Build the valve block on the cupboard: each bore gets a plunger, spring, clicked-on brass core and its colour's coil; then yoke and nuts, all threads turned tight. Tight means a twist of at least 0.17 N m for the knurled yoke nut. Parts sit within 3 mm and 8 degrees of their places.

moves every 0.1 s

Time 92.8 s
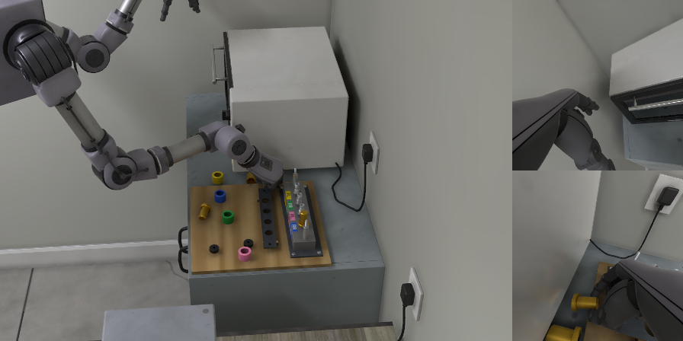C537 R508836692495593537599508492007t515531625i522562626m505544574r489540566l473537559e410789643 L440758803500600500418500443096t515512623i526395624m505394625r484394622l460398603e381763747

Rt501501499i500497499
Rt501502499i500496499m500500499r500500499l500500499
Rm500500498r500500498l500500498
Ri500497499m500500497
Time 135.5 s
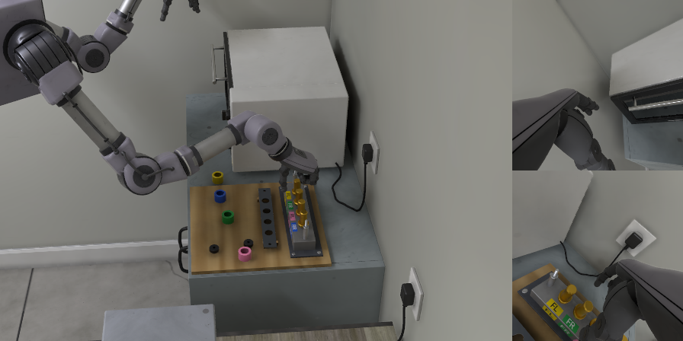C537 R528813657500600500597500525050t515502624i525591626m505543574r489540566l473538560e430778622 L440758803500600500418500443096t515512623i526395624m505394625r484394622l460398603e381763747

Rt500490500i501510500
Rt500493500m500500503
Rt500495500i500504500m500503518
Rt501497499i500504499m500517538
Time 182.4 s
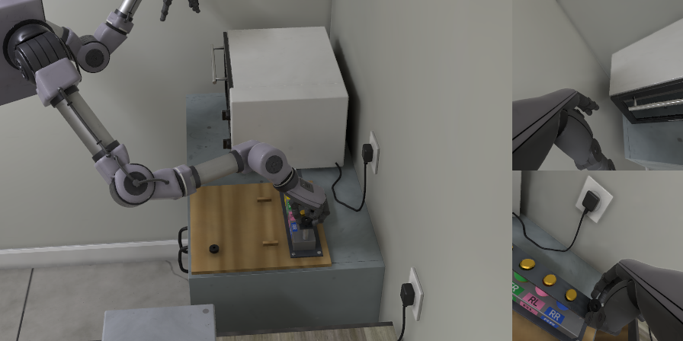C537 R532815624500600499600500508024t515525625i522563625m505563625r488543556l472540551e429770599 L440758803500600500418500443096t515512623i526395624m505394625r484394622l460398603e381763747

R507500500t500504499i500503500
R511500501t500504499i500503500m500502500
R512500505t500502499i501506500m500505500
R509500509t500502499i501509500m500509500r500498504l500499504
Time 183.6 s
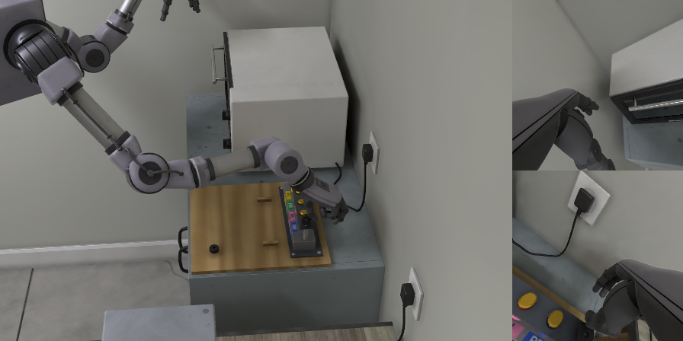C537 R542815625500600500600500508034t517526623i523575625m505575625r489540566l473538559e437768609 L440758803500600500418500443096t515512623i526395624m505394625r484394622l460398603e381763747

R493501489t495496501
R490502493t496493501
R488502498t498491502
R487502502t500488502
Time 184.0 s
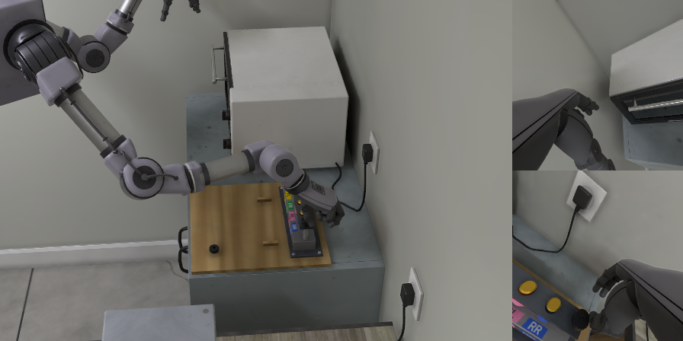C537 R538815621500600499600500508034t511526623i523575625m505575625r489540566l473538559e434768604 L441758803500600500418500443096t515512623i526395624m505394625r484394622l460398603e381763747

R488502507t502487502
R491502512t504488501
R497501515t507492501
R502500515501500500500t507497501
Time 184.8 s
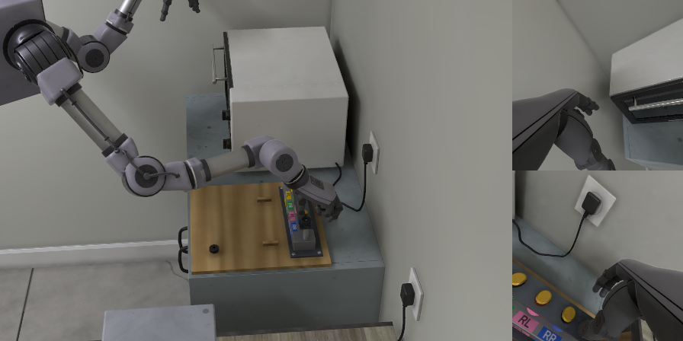C537 R539815628500600500600500508050t519510625i523575625m505575625r489540566l473538559e434770609 L440758803500600500418500443096t515512623i526395624m505394625r484394622l460398603e381763747

R510499493t498509499
R508499489t496510499
R503499486t494509499
R499499484
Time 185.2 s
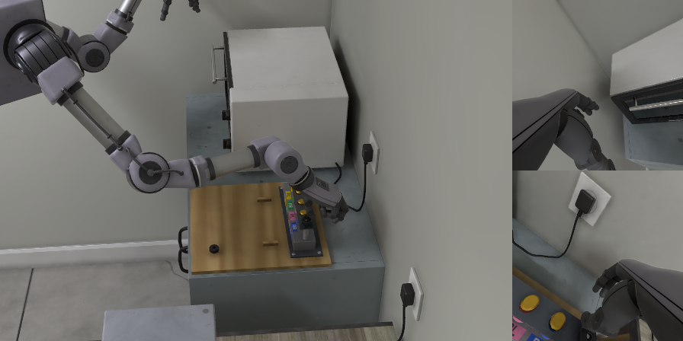C537 R542815625500600500600500508036t520524624i523575625m505575625r489540566l473538559e437768610 L440758804500600500418500443096t515512623i526395624m505394625r484394622l460398603e381763747

R493501485t491501500
R489503490t493496500
R486503497t494492501
R485503502t497489501
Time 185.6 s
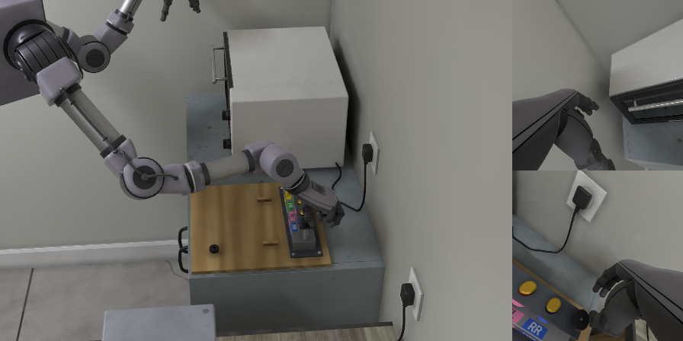C537 R538815621500600499600500508032t511528623i523575625m505575625r489540566l473538559e434768604 L441758803500600500418500443096t515512623i526395624m505394625r484394622l460398603e381763747

R488503507t499487502
R491503511t502487502
R496502514t506489502
R500501515t508495501
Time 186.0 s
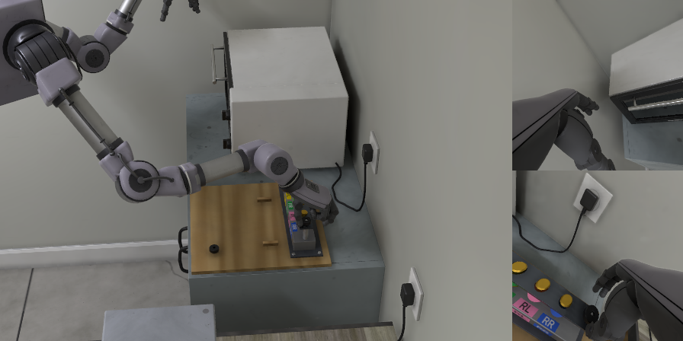C537 R536815625500600499600500509049t509511625i523575625m505575625r489540566l473538559e432770603 L440758803500600500418500443096t515512623i526395624m505394625r484394622l460398603e381763747

R506500512t509500500
R510500508t507505500
R512499503t504507500
R512499498t502509500
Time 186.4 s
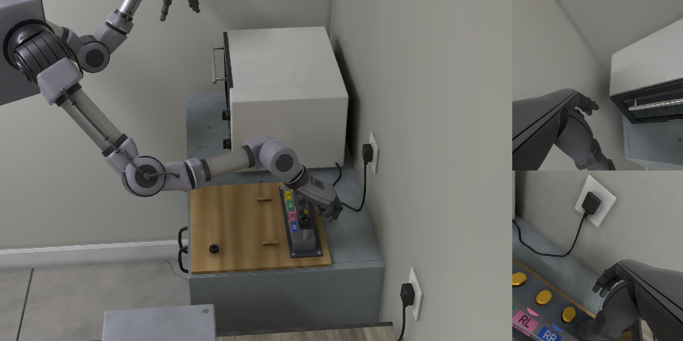C537 R539815628500600500600500508051t519509625i523575625m505575625r489540566l473538559e434770609 L440758803500600500418500443096t515512623i526395624m505394625r484394622l460398603e381763747

R510499493t500510500
R508499489t497511499
R503500486t495509499
R498500485
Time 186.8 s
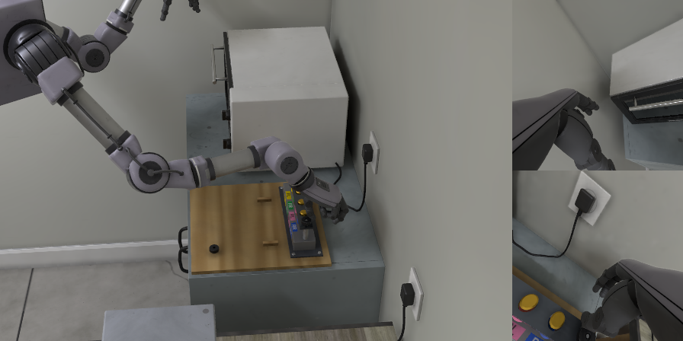C537 R542815625500600500600500508036t521524624i523575625m505575625r489540566l473538559e437768610 L440758804500600500418500443096t515512623i526395624m505394625r484394622l460398603e381763747

R493501486t491500500
R488502490t492496500
R486503497t493492501
R485503502t496489501
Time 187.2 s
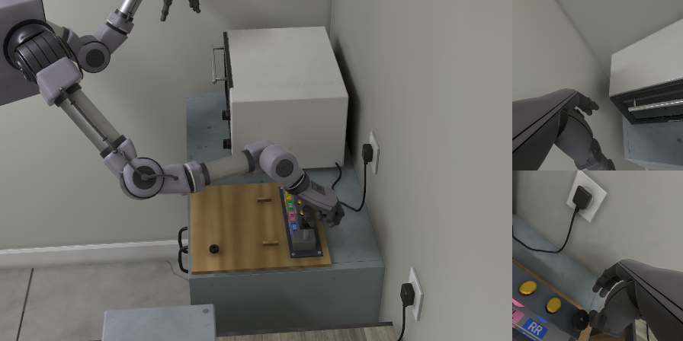C537 R539815621501600499600500508031t512529622i523575625m505575625r489540566l473538559e434768604 L441758803500600500418500443096t515512623i526395624m505394625r484394622l460398603e381763747

R488503507t499486502
R489503510t502485502
R485502509t506488502
R482501505t508493501
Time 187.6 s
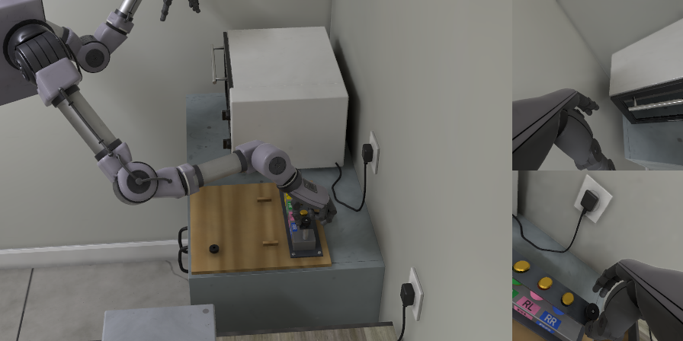C537 R533815624500600500600500508047t512513625i523575625m505575625r489540566l473538559e431770601 L440758803500600500418500443096t515512623i526395624m505394625r484394622l460398603e381763747

R486501500t506500500
Rt502505500
hold
Rt500505500
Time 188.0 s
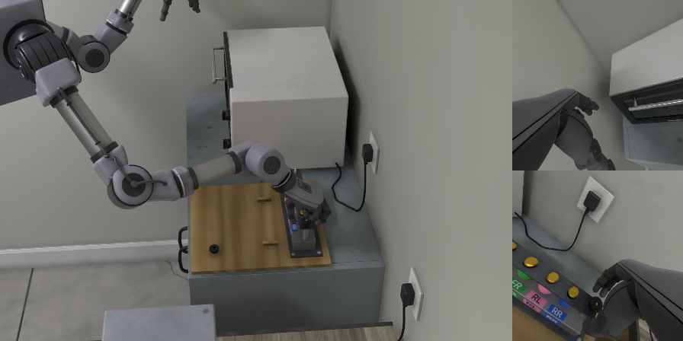C537 R531815624500600500600500508044t515516625i523575625m505575625r489540566l473538559e428770598 L440758803500600500418500443096t515512623i526395624m505394625r484394622l460398603e381763747

hold
hold
R508500500
R515500502
R514500507
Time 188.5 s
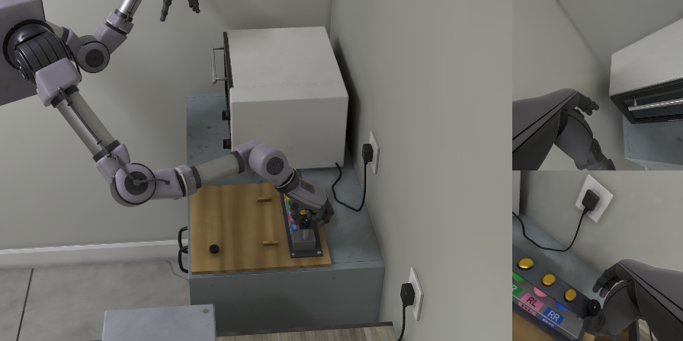C537 R534815624500600500600500508043t515518625i523575625m505575625r489540566l473538559e430770601 L440758803500600500418500443096t515512623i526395624m505394625r484394622l460398603e381763747

R508500510
R508500510
R512499508t501507499
R513499504t501509499
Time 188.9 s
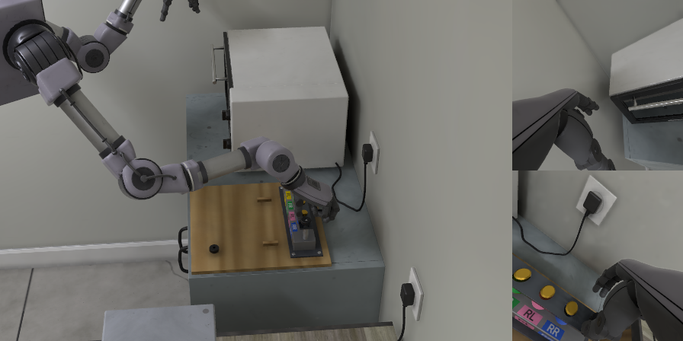C537 R537816628500600500600500508048t516512625i523575625m505575625r489540566l473538559e433770607 L440758803500600500418500443096t515512623i526395624m505394625r484394622l460398603e381763747

R513499498t500510499
R511499492t498509499
R508499487t497507499
R503500485t495504499
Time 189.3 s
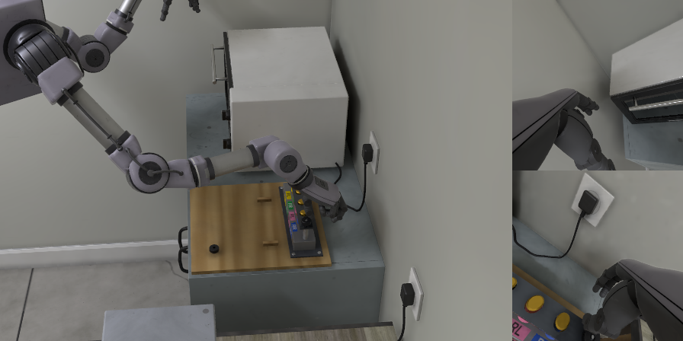C537 R542815627500600500600500508037t518523624i523575625m505575625r489540566l473538559e437769610 L440758804500600500418500443096t515512623i526395624m505394625r484394622l460398603e381763747

R498500485t495500500
R492501488t496497501
R489501492t497494501
R487502498t499492501
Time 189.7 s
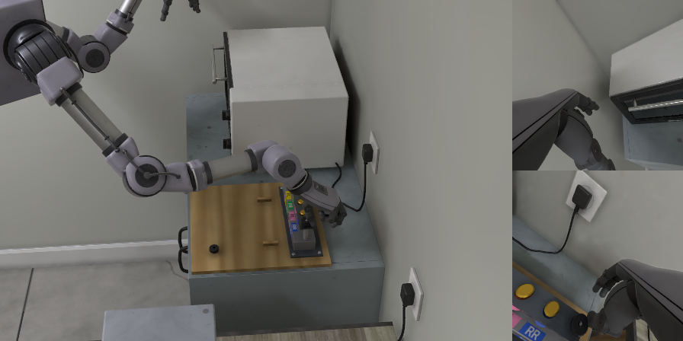C537 R540815621500600500600500508033t513527623i523575625m505575625r489540566l473538559e435768605 L440758803500600500418500443096t515512623i526395624m505394625r484394622l460398603e381763747

R486502503t500489501
R487502508t502488502
R491502512t504489501
R496501516t506493501
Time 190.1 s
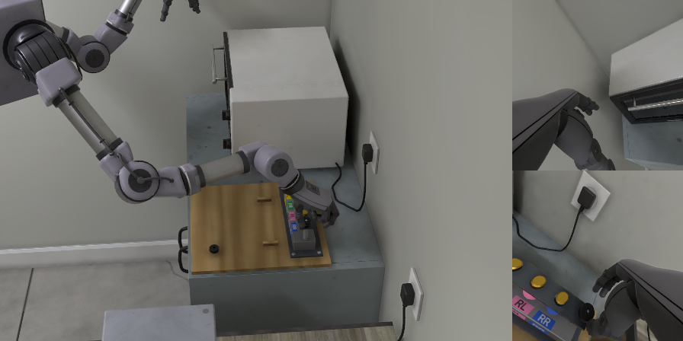C537 R535815623500600499600500508045t510515624i523575625m505575625r489540566l473538559e431769602 L440758803500600500418500443096t515512623i526395624m505394625r484394622l460398603e381763747

R502500516t507497500
R507499512t506501500
R511500507t503504500
R512500502t501505500
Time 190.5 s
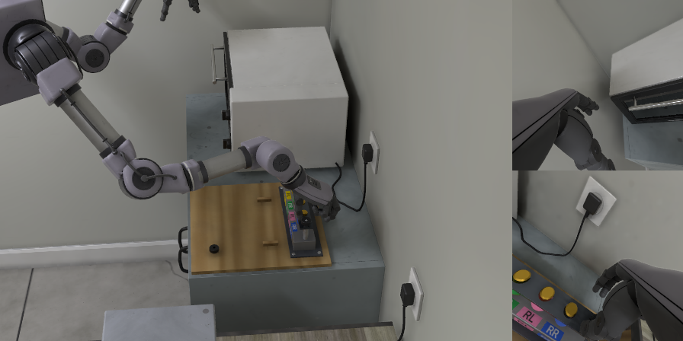C537 R537815628500600500600500508048t518512624i523575625m505575625r489540566l473538559e433770608 L440758803500600500418500443096t515512623i526395624m505394625r484394622l460398603e381763747

R512500498t500506500
R510499493t498507500
R508499489t497506500
R503500485t495506500
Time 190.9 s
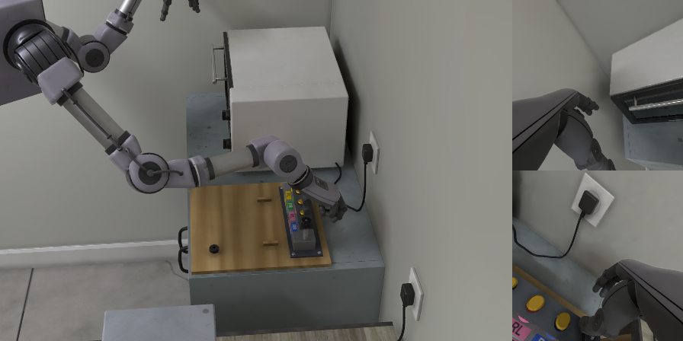C537 R542815627500600500600500508043t522517625i523575625m505575625r489540566l473538559e437769610 L440758804500600500418500443096t515512623i526395624m505394625r484394622l460398603e381763747

R498500483t492504500
R492501486t492499500
R488502491t493495500
R486503497t495492500
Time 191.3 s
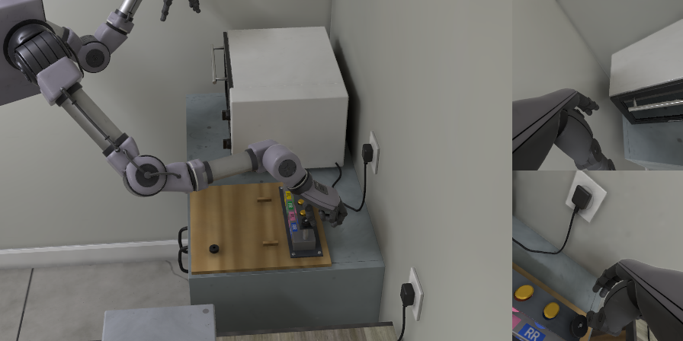C537 R540815622500600500600500508033t514527623i523575625m505575625r489540566l473538559e435768605 L440758803500600500418500443096t515512623i526395624m505394625r484394622l460398603e381763747

R485502502t497489501
R487502508t500488501
R490502512t503489501
R496502514t506492501
